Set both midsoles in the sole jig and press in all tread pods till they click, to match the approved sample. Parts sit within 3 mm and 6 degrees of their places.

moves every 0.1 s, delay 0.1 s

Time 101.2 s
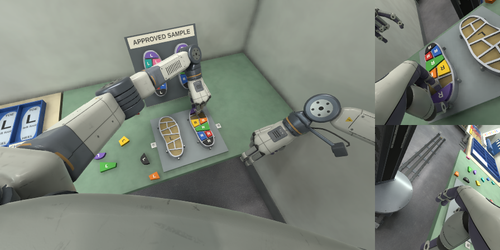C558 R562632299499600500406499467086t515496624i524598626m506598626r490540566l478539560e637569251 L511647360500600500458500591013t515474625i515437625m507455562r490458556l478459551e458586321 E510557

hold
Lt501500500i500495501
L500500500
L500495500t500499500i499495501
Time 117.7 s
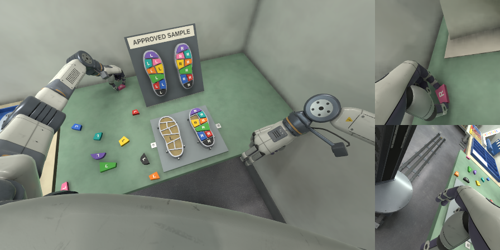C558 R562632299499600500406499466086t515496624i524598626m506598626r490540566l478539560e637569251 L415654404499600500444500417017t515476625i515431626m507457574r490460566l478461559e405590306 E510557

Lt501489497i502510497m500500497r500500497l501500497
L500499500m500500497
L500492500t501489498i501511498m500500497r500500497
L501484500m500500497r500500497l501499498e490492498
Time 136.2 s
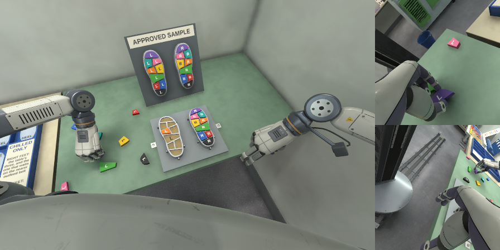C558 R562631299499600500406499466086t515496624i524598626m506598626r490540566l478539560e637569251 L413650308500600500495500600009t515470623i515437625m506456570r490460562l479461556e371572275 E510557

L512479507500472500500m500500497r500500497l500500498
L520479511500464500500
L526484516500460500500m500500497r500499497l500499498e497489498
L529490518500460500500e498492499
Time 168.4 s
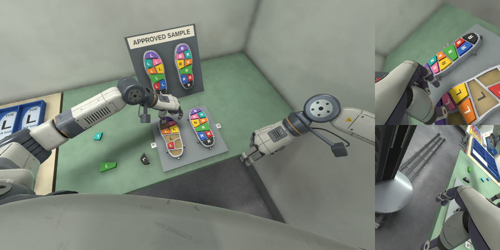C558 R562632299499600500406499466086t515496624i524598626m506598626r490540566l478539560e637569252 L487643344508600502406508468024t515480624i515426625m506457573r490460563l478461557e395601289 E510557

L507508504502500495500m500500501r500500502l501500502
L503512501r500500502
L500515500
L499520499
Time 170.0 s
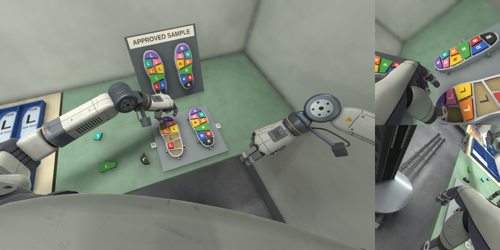C558 R562631299499600500406499467086t515496624i524598626m506598626r490540566l478539560e637569252 L480640344510599507421512440023t515480624i515426625m506457574r490460566l479461560e390601282 E510557

L455500492498458501500
L455500492498458502500
L454500492498457502500
L454500492498457501500
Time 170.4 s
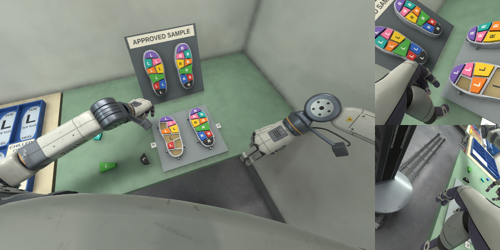C558 R562631299499600500406499467086t515496624i524598626m506598626r490540566l478539560e637569251 L458639340503600508478509403023t515480624i515426625m506457574r490460566l479461560e383603264 E510557

L454501492498457501500
L453501492497457501500
L455501492497458500500
L454501491497457500500
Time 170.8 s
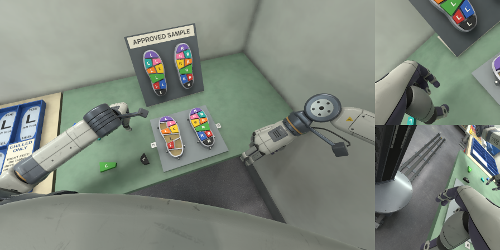C558 R562631299499600500406499467086t515496624i524598626m506598626r490540566l478539560e637569251 L438639336499600506539506408023t515480624i515426625m506457574r490460566l479461560e386609257 E510557

L454501491497457500500
L454501492497457499500e513512499
L455502492497458499500
L464503493498467499500e503502504
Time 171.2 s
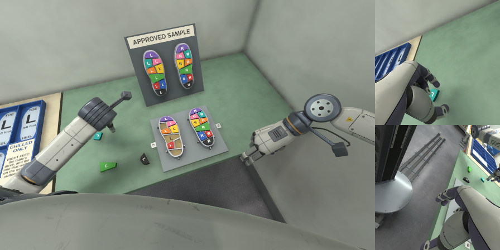C558 R562631299499600500406499467086t515496624i524598626m506598626r490540566l478539560e637569251 L421640333499600503581502442023t515480624i515426625m506457574r490460566l479461560e390613255 E510557

L476504495499476499500e477474516
L479503496499480500500e463454523
L479504496498481500500e470457520
L484506497499484499500e485475512
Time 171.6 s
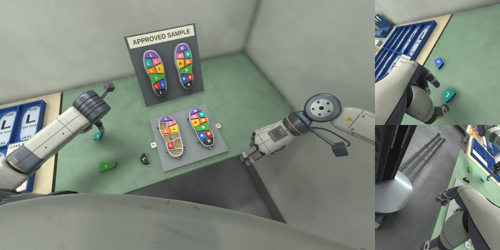C558 R562631299499600500406499467086t515496624i524598626m506598626r490540566l478539560e637569251 L409641330499600501597501478023t515480624i515426625m506457574r490460566l479461560e380600262 E510557

L491506498499489499500e494489506
L496504499500495500500e498496503
L499501500500498500500e500499501
hold
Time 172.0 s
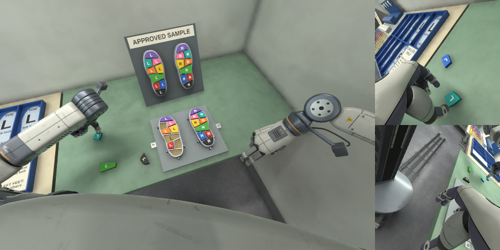C558 R562631299499600500406499466086t515496624i524598626m506598626r490540566l478539560e637569251 L406643330500600501599500488023t515480624i515426625m506457574r490460566l479461560e378597263 E510557

hold
L501511500
L501521501499501500500
L501524500
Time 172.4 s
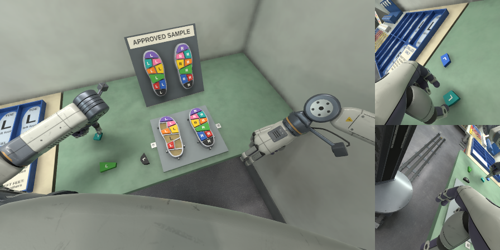C558 R562631299499600500406499466086t515496624i524598626m506598626r490540566l478539560e637569251 L407647330500600500599500488023t515480624i515426625m506457574r490460566l479461560e379599263 E510557

L500519500
L500514500
L500509500t500494500i500506500
L500505500t500488500i500512500
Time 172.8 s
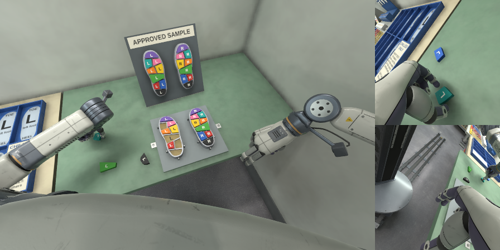C558 R562631299499600500406499466086t515496624i524598626m506598626r490540566l478539560e637569251 L407654330500600499599500487022t515479624i515427625m506457574r490460566l479461560e381601262 E510557

Lt500488500i500512500
Lt500497499i500504499
Lt501494498i501507498m500500498r500500498l500499498
Lt501490496i502511496m500500497r500500497l500500497
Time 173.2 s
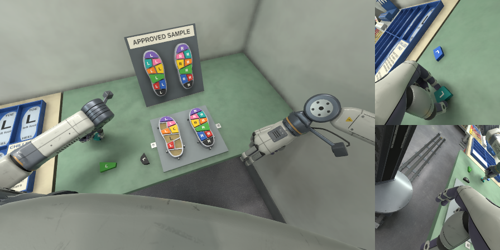C558 R562631299499600500406499466086t515496624i524598626m506598626r490540566l478539560e637569251 L407654330500600499599500487013t515473624i515434625m506457574r490460565l479461559e381601262 E510557

L500499500t501489497i501510497
L500492500t501489497i501511497m500500497r500500497l501500497
L500484500500501500500m500500497r500500497
L501480500500508500500m500500497l501499498
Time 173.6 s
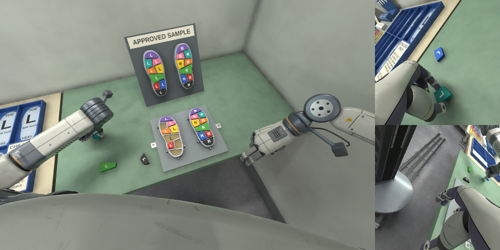C558 R562631299499600500406499466086t515496624i524598626m506598626r490540566l478539560e637569251 L407652330500600500599500487011t515472624i515435625m506457570r490460562l479461556e381601262 E510557

L504481501500518500500m500500497r500500497l500500498
L513480502500528500500e481471498
L523479503500536500500m500500497r500499497l500500498
L530483504500540499500
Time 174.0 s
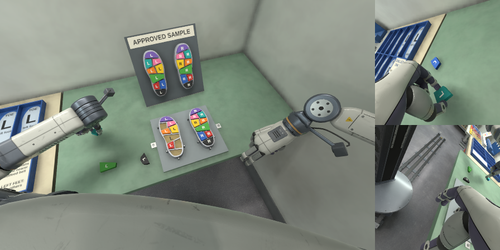C558 R562631299499600500406499466086t515496624i524598626m506598626r490540566l478539560e637569251 L411643331499600500590500457011t515472624i515435625m506456567r490460559l479461554e375593262 E510557

L534490505500541499500m500500497l500499498
L537495506500541500500
L538498506500541500500m500499498r500499499l500499499
L537500506500541499500
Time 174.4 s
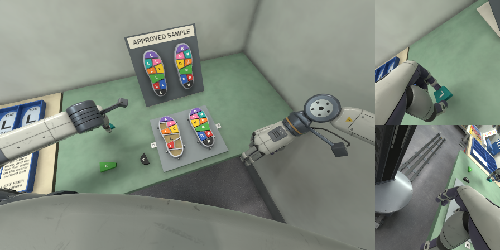C558 R562632299499600500406499467086t515496624i524598626m506598626r490540566l478539560e637569251 L425639333499600499550500413011t515472624i515435625m506456564r490459557l478460552e371584262 E510557

L537501506500541499500
L537500506500541499500t501489498r499499499l500499499
L537500506500541499500
L537500507500541499500
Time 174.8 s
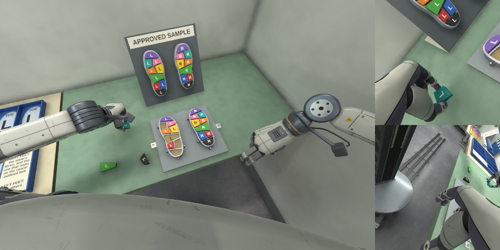C558 R562631299499600500406499466086t515496624i524598626m506598626r490540566l478539560e637569251 L441639335499600499492499400012t515472624i515435625m506456563r490458556l478459551e370581264 E510557

L537500507500541499500
L537500507500540499500
L537500507500541499500
L538501507500541499500
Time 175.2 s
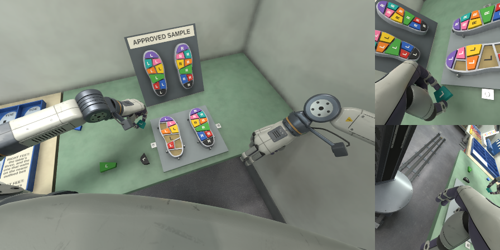C558 R562631299499600500406499466086t515496624i524598626m506598626r490540566l478539560e637569251 L459639338499600500431499428012t515472624i515435625m506456563r490457556l478458550e375585273 E510557

L537502507500541499500
L534504506500538499500
L530506505500534499500
L520508502500525499500
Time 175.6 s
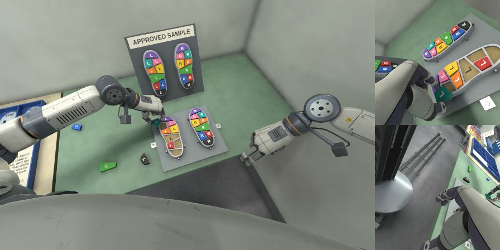C558 R562632299499600500406499466086t515496624i524598626m506598626r490540566l478539560e637569251 L473641340500600500403500475012t515472624i515435625m506456563r490457556l478458550e386592286 E510557

L511507501501516500500
L503505500501508500500
hold
hold
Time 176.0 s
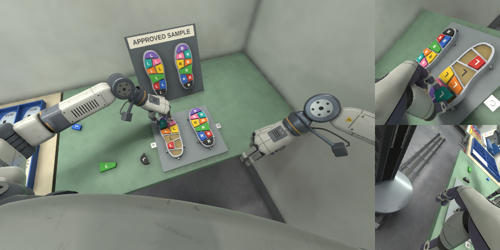C558 R562631299499600500406499466086t515496624i524598626m506598626r490540566l478539560e637569251 L476643341500600501400500490012t515472624i515435625m506456563r490457556l478458550e389594289 E510557

hold
L498502500500500491500
L496504500500499483500
L495506500500499486500
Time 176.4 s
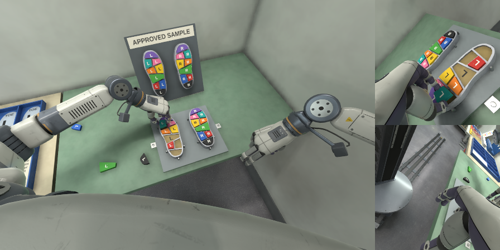C558 R562632299499600500406499467086t515496624i524598626m506598626r490540566l478539560e637569251 L476644341512599501401512489012t515472624i515435625m506456563r490457556l478458550e387595285 E510557

L498506500
L501505500
L501504500
L499502500
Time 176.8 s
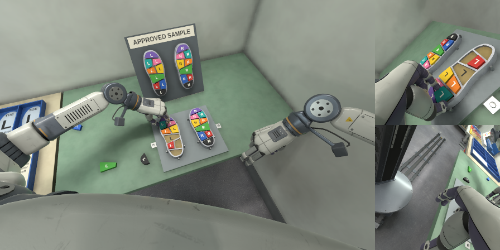C558 R562632299499600500406499467086t515496624i524598626m506598626r490540566l478539560e637569251 L475646341517599501402517489012t515472624i515435625m506456563r490457556l478458550e387596283 E510557

Lt500491498i501508498
L498500499t500497499i500503499
Lt500501500i500499500
Lt500503500i500497500
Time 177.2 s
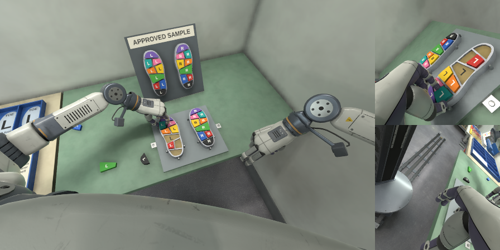C558 R562631299499600500406499467086t515496624i524598626m506598626r490540566l478539560e637569251 L475646341517599501402517489013t515473624i515434625m506456563r490457556l478458550e387596283 E510557

Lt500503500i500497500
hold
hold
Lm500501503r500501502l500501502
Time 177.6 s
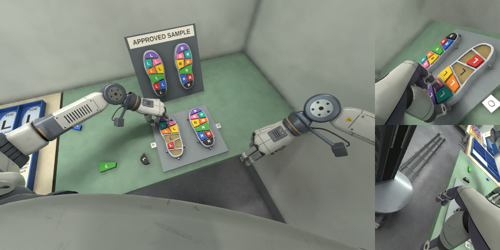C558 R562632299499600500406499466086t515496624i524598626m506598626r490540566l478539560e637569251 L475646341517599501402517489018t514476624i515431625m506456563r490457556l478458550e386596283 E510557

L500499500m500500506r500501504l500501503
L500493500m500500507r501503505l501502506
L501488501r500501506l501501503
L506490501m500499504
